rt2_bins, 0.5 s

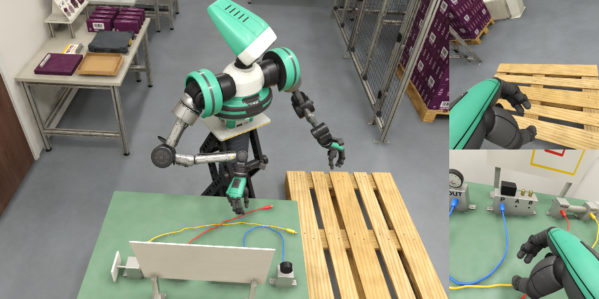R 352 -201 103, 32 13 -94, 45 -89 4, 27, tips 15 26 125, 24 68 126, 6 68 125, -10 40 66, -21 39 60. L 377 293 134, 29 -11 -95, 4 -99 12, 27, tips 15 -26 124, 23 -68 125, 6 -68 125, -10 -40 66, -22 -39 59. Base. Camera 1204 -875 1380, -63 42 -66, 53 85 3

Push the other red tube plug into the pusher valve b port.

0 113 175 110 110 122 197 183 128 128 128 128 128 128 128 128 128 128 128 128 128 128 128 128 128 128 128 128 128 184 128 128 128 128 128 128 128 128 128 128 128 128 128 128 128 128 128 128
